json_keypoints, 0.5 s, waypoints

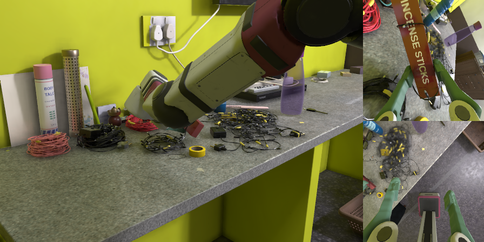R 620 -50 300, 22 12 -97, -31 -93 -18, 100. L 595 384 62, 74 -53 -42, 8 -55 83, 43. Camera -392 372 355, 96 3 -29, 3 -100 0
{"right": {"points": [593.5, -64.2, 415.9, 638.2, 5.8, 310.6, 601.4, -106.3, 288.7]}, "left": {"points": [505.8, 446.7, 112.3, 597.1, 366.3, 87.9, 592.0, 400.8, 35.8]}}

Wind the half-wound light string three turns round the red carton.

{"right": {"points": [593.3, -64.5, 416.0, 638.1, 5.6, 310.7, 601.3, -106.5, 288.8]}, "left": {"points": [505.9, 438.3, 116.3, 598.0, 364.6, 81.6, 591.6, 396.1, 38.9]}}
